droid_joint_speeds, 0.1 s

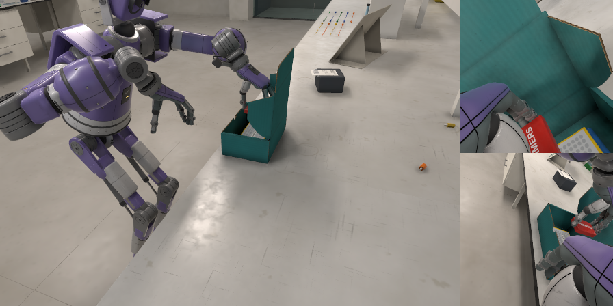R joints 84 81 -40 128 105 -75 -15, 379 -232 1038, -3 -6 -100, 47 88 -7, 96, tips 15 -9 124, 21 103 125, 3 103 126, -12 104 121. L joints 108 15 -69 93 45 -96 67, 579 -26 1030, 1 0 -100, -100 0 -1, 71, tips 16 -9 125, 21 -96 127, 4 -93 126, -13 -93 122. Torso joints 412. Base. Camera 851 -939 1479, -31 77 -55, 93 36 -2

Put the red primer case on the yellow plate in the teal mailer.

[0.00, 0.00, 0.00, 0.00, 0.00, 0.00, 0.00, 0.00, 0.000, 0.000, 0.000, 0.000, 0.000, 0.000, 0.000, 0.000, 0.000, 0.000, 0.000, 0.000, -0.24, 0.04, -0.12, 0.05, -0.21, 0.17, 0.08, 0.42, 0.000, 0.000, 0.000, 0.000, 0.000, 0.000, 0.000, 0.000, 0.000, 0.000, 0.000, 0.000, 0.000, 0.000, 0.000, 0.00]
